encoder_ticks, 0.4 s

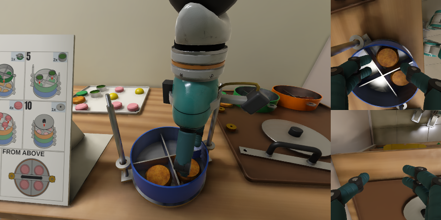R joints 80 80 -81 99 95 -74 -73, 457 -364 103, -1 0 -100, -33 95 0, 57, tips 0 -38 145, 12 37 146, -12 36 146. L joints 104 44 -103 119 -98 61 -78, 364 69 72, 8 0 -100, -99 -9 -8, 49, tips 0 34 146, 12 -32 147, -12 -33 147. Torso joints 480. Base. Head 24 30. Camera 191 37 259, 79 35 -50, 41 -91 0
2961,2958,1125,3172,3125,1204,1214,57,0,-38,145,12,37,146,-12,36,146,3233,2551,871,3402,937,2746,1165,49,0,34,146,12,-32,147,-12,-33,147,480,0,0,2048,2323,2390

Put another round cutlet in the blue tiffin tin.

2961,2957,1125,3171,3125,1204,1214,58,0,-38,145,12,37,146,-12,37,146,3253,2671,897,3393,1027,2776,1185,57,0,38,146,12,-36,147,-12,-36,147,480,0,0,2048,2322,2389
